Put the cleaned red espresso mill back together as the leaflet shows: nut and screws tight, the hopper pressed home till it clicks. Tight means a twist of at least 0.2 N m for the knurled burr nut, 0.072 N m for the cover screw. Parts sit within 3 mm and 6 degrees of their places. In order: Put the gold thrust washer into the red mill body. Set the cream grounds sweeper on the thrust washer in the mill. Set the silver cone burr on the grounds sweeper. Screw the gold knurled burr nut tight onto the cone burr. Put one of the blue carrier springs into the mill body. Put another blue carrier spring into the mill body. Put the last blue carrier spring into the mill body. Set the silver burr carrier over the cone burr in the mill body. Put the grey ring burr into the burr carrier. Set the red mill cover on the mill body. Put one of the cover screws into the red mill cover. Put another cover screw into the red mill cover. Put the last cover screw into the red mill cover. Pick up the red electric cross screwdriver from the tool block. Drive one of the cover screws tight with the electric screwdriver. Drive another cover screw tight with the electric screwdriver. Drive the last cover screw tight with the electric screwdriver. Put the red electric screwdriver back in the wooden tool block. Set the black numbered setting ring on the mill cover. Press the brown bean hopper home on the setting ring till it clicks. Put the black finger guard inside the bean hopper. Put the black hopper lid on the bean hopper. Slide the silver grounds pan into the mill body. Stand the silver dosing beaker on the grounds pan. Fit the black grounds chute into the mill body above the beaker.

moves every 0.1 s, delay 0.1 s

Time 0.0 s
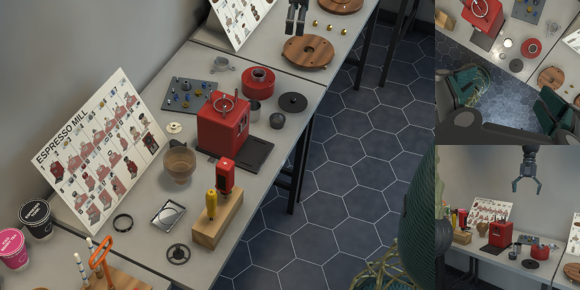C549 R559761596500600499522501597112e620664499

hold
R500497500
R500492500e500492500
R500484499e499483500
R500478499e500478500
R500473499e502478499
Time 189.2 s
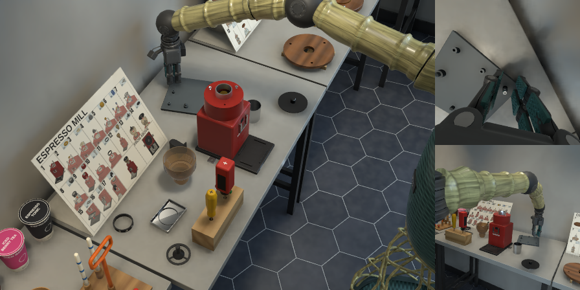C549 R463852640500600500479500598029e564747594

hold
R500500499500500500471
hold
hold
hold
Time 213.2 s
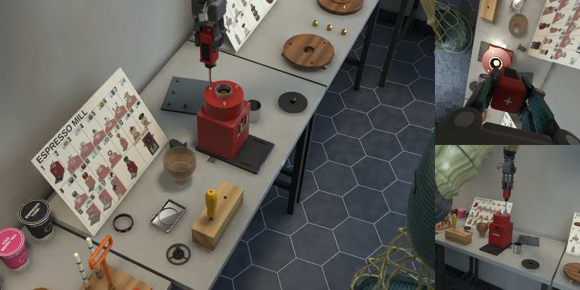C549 R495757573500600500412500548041e611667589

R500496499
R500494499
R500492499
hold
hold
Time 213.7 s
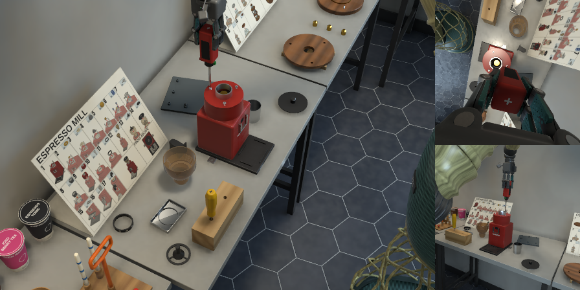C549 R495755573500600500412500547041e611667589

R500499499
hold
R501498499
R501494499
R502489499
R509483499
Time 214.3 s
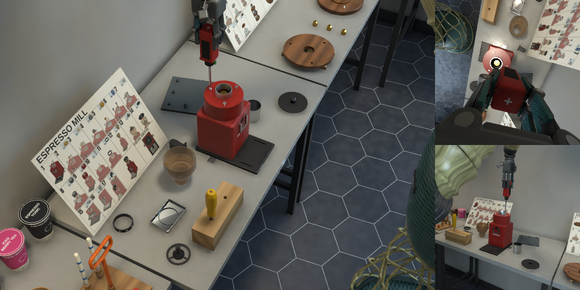C549 R495754573500600500412500547041e612666589

R518480499
R529482499500501500500
R536488499
R535496499e531494511
R529502499e524498511
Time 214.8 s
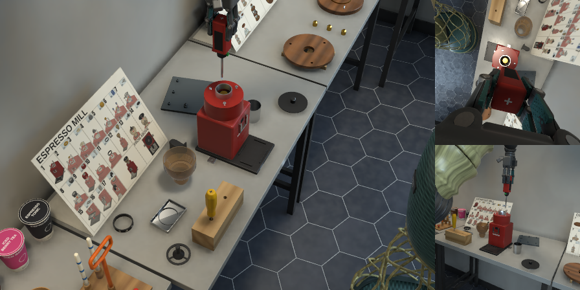C549 R509747573499600500412500548041e626661592

R518509500500501499500e513501507
R509513499
R503511499
R501506499
hold
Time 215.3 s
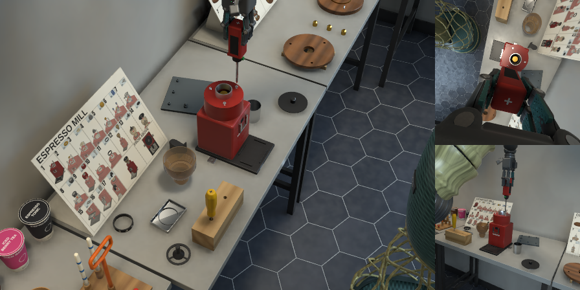C549 R515752572500600500413500549041e630662594

hold
hold
R500499499
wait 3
R500500500
R500502501
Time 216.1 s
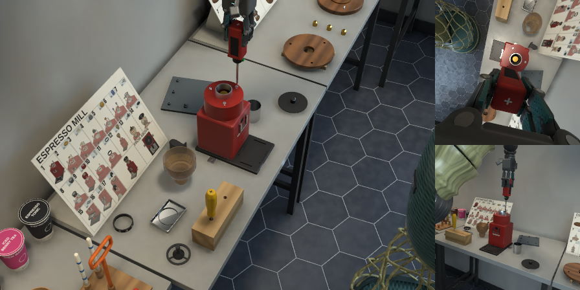C549 R516753573500600500413500549041e630662594

R500503502
R499503502
R499503501
R500503500
R501502500
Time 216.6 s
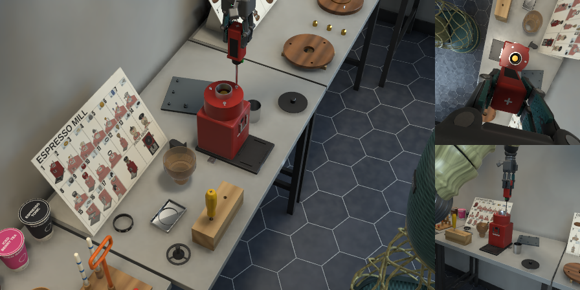C549 R515755574500600500413500549041e629663595

R501502500
R500501499
R500501499
R500501499
R500499499
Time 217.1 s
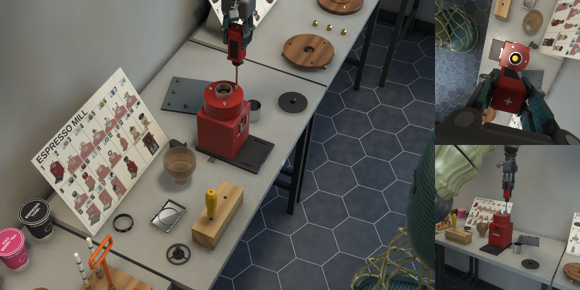C549 R515756574500600500413500549041e629663595

hold
R500499500
hold
hold
hold
hold
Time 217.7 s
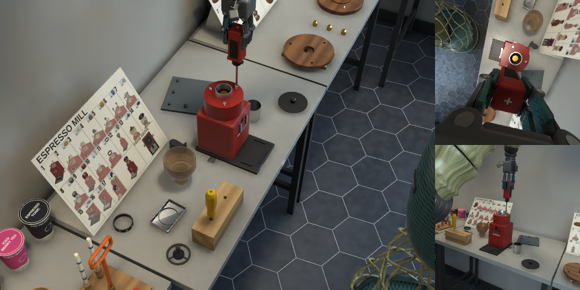C549 R515756574500600500413500549041e629663595

R500502499
R500503499
R500505500
R500505500
R500506500
hold
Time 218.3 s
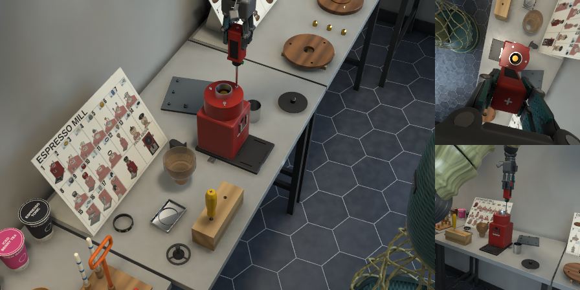C549 R515756573500600500413500549042e629663595

R500506500
hold
hold
R500506500
hold
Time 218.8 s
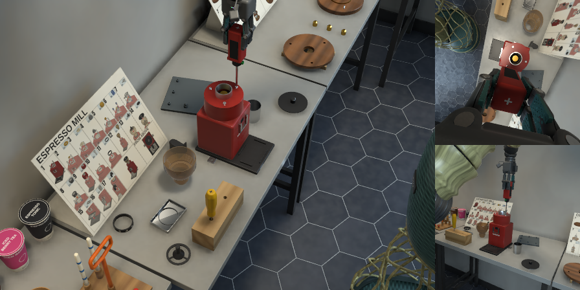C549 R515756573500600500413500549042e629663595

R500506500
hold
R500506500
hold
R500506500
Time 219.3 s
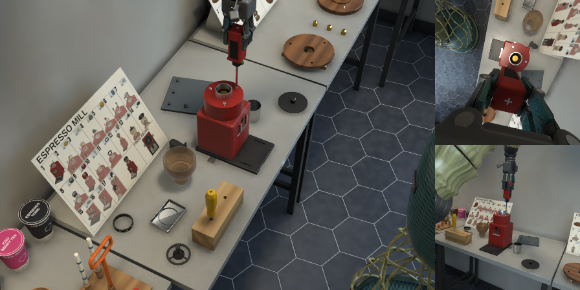C549 R515756573500600500413500549042e629663595

hold
R500506500
hold
R500507500
hold
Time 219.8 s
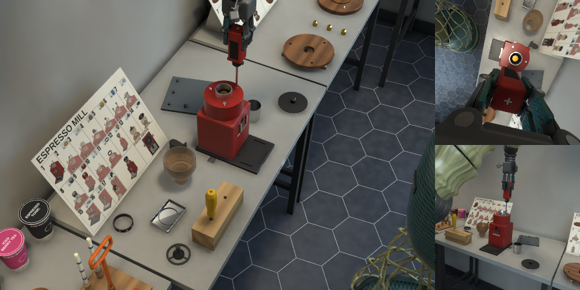C549 R515757573500600500413500549042e629663595

R499506500
hold
R500506500500501500500
hold
R500506500
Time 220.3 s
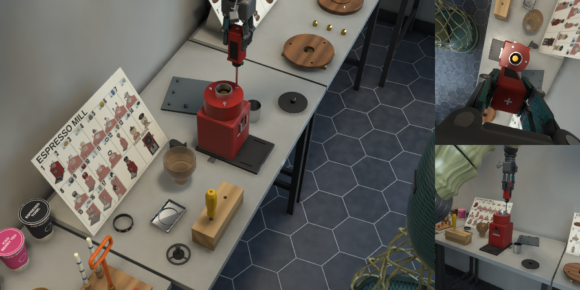C549 R515757573500600500413500549042e629663595

hold
hold
R500506500
R500506500
hold
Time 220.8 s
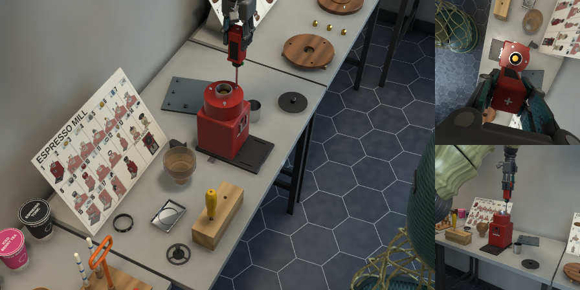C549 R515757573500600500413500549042e628663595

hold
R499506500
hold
hold
hold
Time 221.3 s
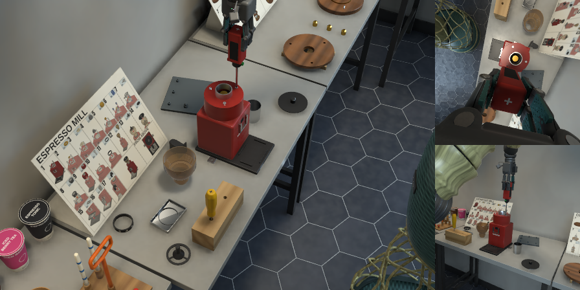C549 R515757573500600500413500548042e628663595

hold
hold
hold
hold
hold
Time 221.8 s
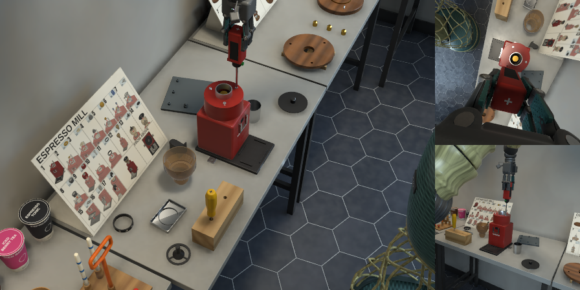C549 R515757573500600500412500547042e628663595

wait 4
R500506501
hold
hold
hold
R500503500500501500500
R500499500500499500500
R500497500
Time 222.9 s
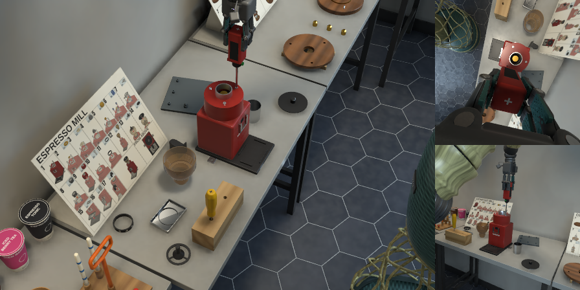C549 R515757573500600500412500547041e629663595

R500495500
R500493499
R500491499
hold
hold
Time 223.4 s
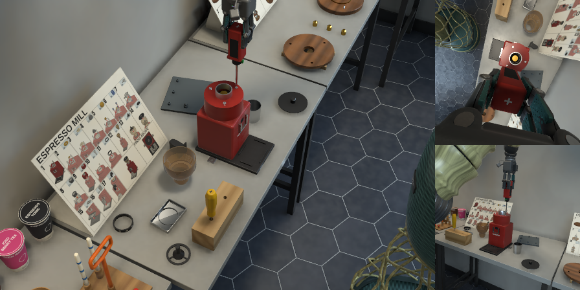C549 R515755574500600500412500547041e629662595

hold
hold
R500494499
R500489497
R496483491
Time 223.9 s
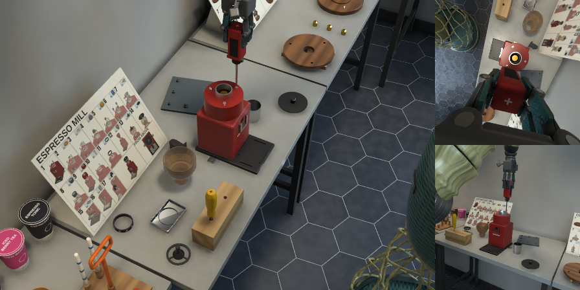C549 R515753573500600500412500547041e630662594

R490480484
R484483476
R480489470
R481497471500501500500e479497483
R484503476e481500488
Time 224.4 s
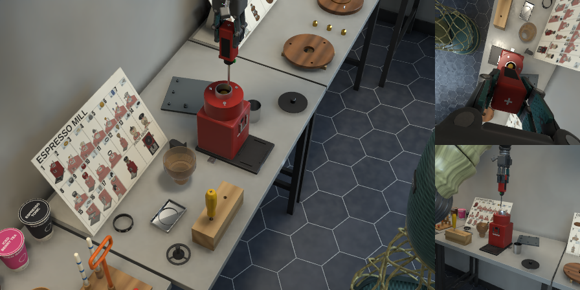C549 R507747561500600500412500548041e621659585

R490509485e486502493
R495512492e492502497
R499510496e496502500
R500506498e498501501
Re499501501
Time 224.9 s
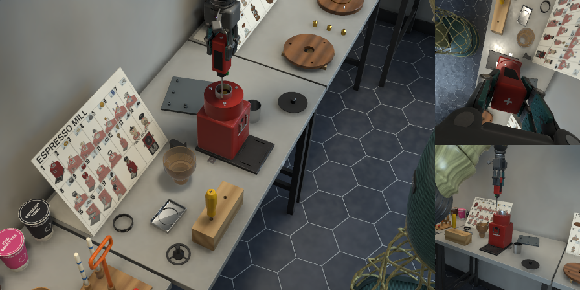C549 R504752557500600500412500548041e617660584

hold
hold
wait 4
R501500499
R502501499
R503502498
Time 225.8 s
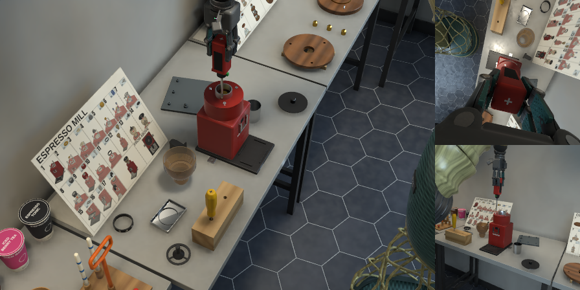C549 R504753557500600500412500548041e617660584

R504502498
R504502498
R503502498500501500500
R502502498
R501503499
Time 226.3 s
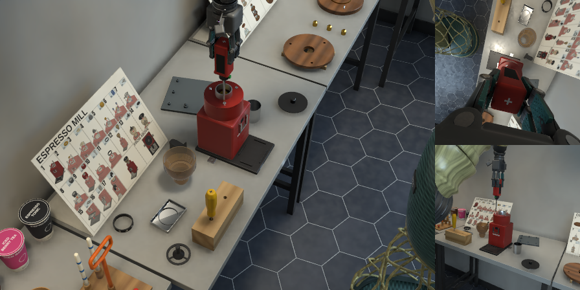C549 R506754556500600500413500549041e617660584

R501503499
R501502499
R500501500
R500501500
hold
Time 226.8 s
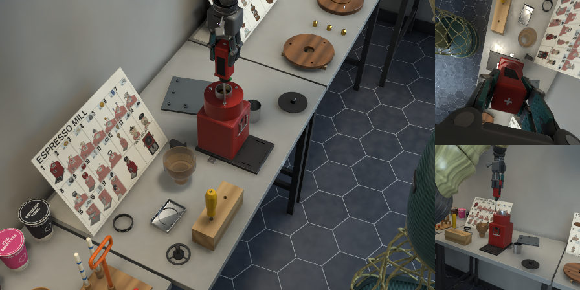C549 R506756556500600500413500549041e617660584

R500499500
hold
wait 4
R501500499
R501502499
R500504499
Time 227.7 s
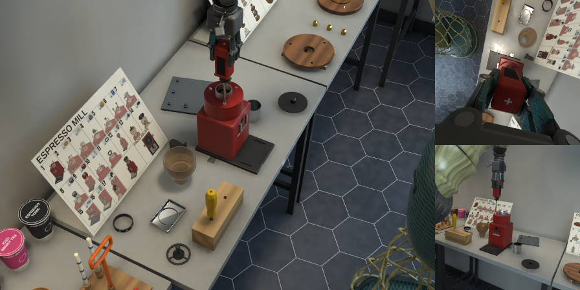C549 R506756556500600500413500549041e617660584

R500505500
hold
R500506500
hold
hold
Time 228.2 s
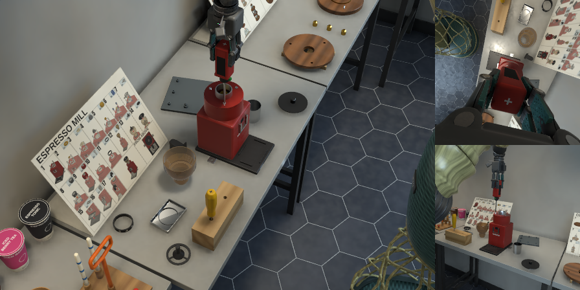C549 R506756556499600500413500549042e617660584

hold
R500507500
hold
R500506500
hold
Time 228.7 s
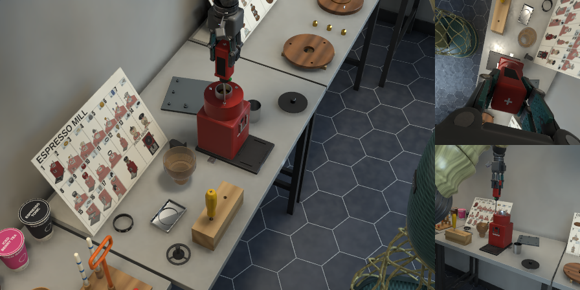C549 R506756556499600500413499549042e617660584

hold
R500506500
hold
R500506500
R500507500
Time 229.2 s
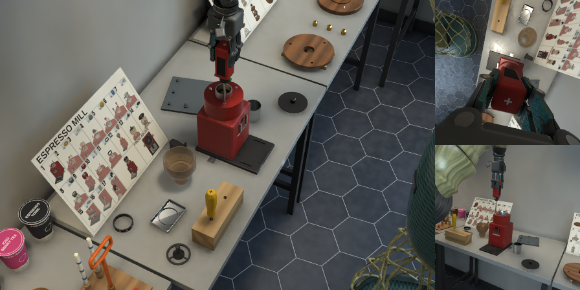C549 R506756556499600500413500549042e617660584

hold
R500506500
hold
R500506500
R500506500
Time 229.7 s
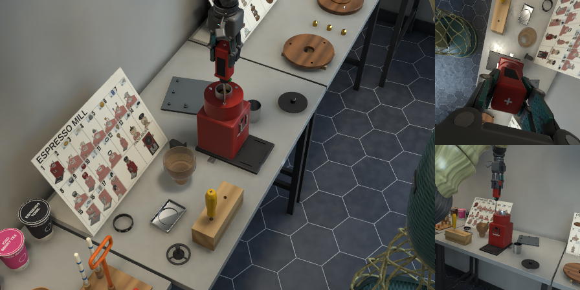C549 R506757556500600500413500549042e617660584

hold
R500507500
hold
hold
hold
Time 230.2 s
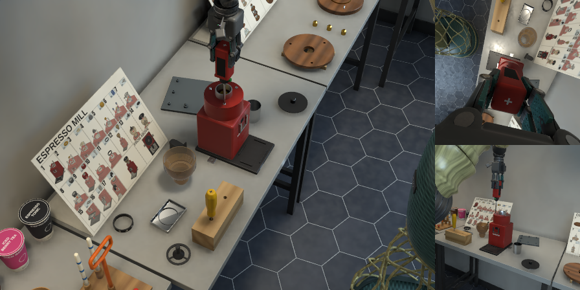C549 R506757556499600500413499549042e617660584

hold
hold
hold
hold
hold
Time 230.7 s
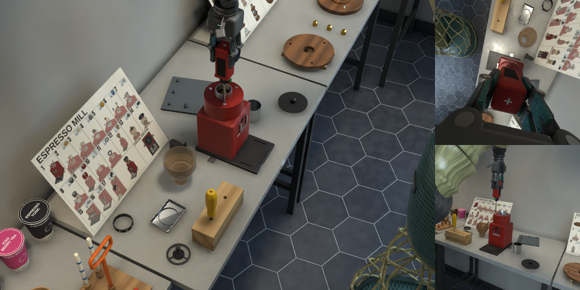C549 R506757556499600500413499549042e617660584

R500506500500501499500
hold
hold
hold
hold
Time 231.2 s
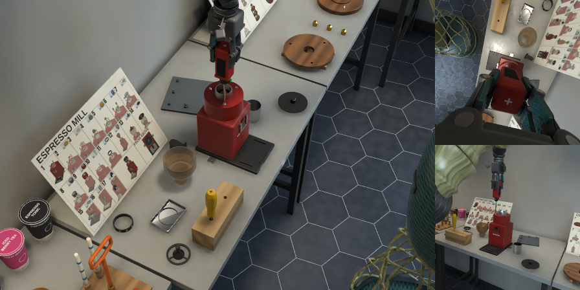C549 R506757556499600500413499548042e617660584

hold
hold
R500507500
hold
hold
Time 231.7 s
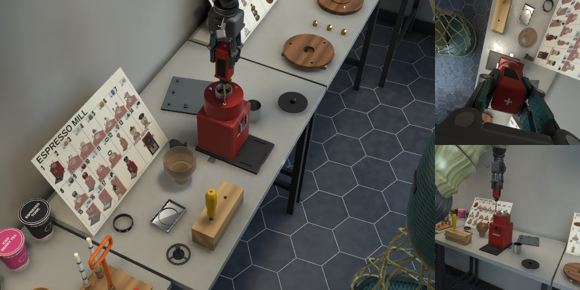C549 R506757556499600500412499548042e617660584

R500506501
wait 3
R500507500
hold
hold
R500502500500500499500
R500499500500499499500
R500496500
R500495500
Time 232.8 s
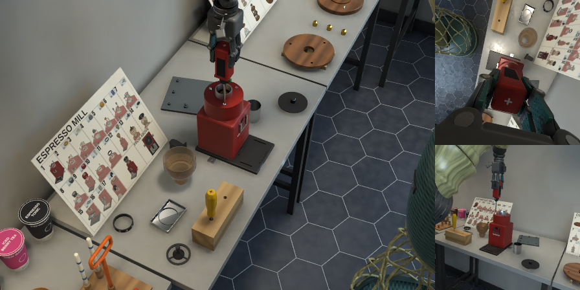C549 R506757556500600500412500547041e617660584

R501493499
R501492499
hold
hold
hold
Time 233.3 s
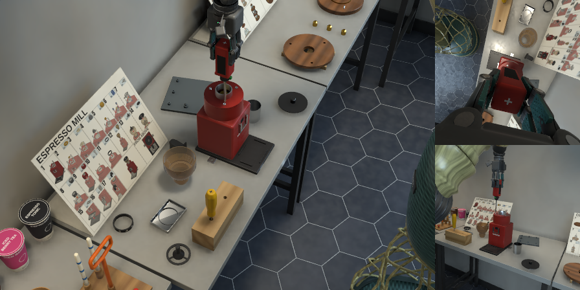C549 R506755556500600500412500547041e617659584

hold
R500493499
R500489497
R500492487
R500501475
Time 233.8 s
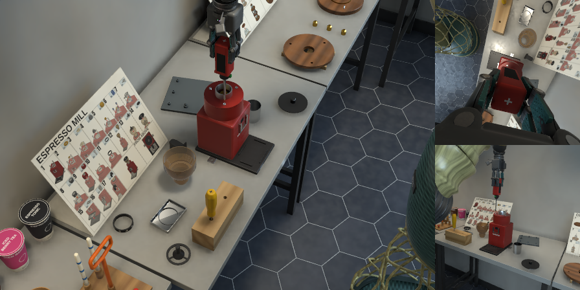C549 R506753554500600500412500547041e617658582

R499513464
R499522458e483498483
R499527456e480500481
R499527457e479500479
R500527456e478500477
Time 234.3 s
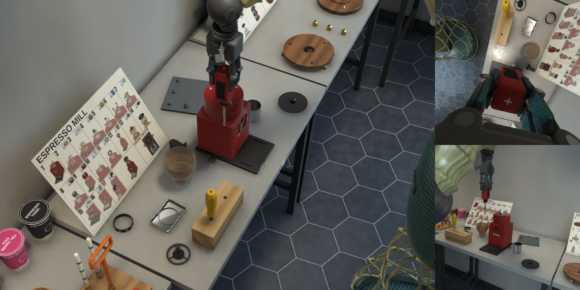C549 R505764533500600500412500547041e608657572

R499526456e478500476
R499527456500501501500e477502474
R499528456
R499526458
R500524461
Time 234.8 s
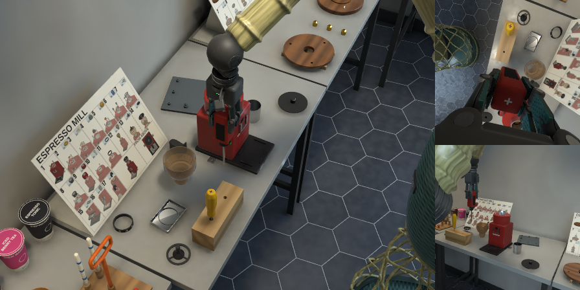C549 R504779509500600501412499548041e595658557

R500522469
R500523478
R499521487
R499517494
R500512497
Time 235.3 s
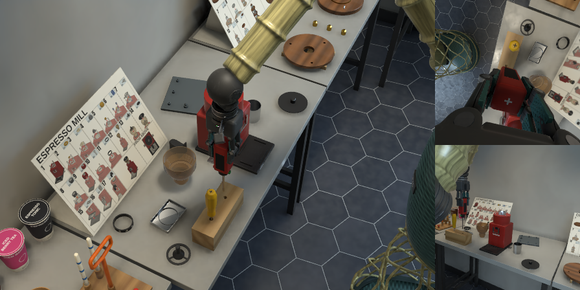C549 R504791498500600501412499548041e587661548

R501507499
R501502500
hold
hold
hold
hold
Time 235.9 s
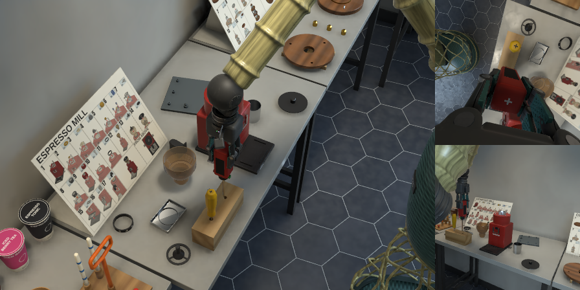C549 R504794498500600500412499548041e586662548

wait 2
R501499500
R503500501
R504502502501501500500
R504503502
R503503501500500500500
R502504501
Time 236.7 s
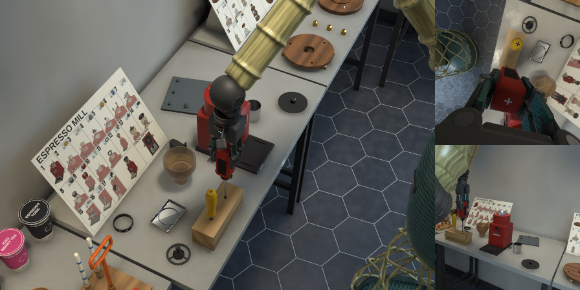C549 R506795499500600501413499549041e586662547

R501504501
R500504500
R500503499
R500503500
R500503500
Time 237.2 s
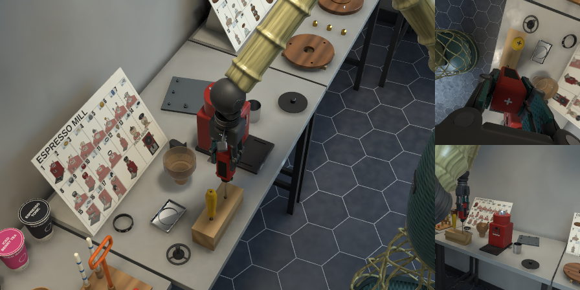C549 R506798499500600501413499548041e585663547

R500504500
R500504500
R501504500
R501505500
R501505499e496504501
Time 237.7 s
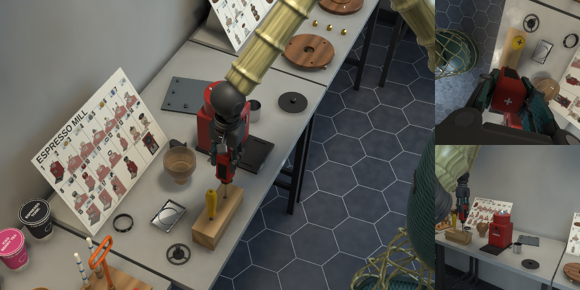C549 R506801499499600501413499548041e584664547

R500504499
R500504500
R500504500
R501504500
R501504500
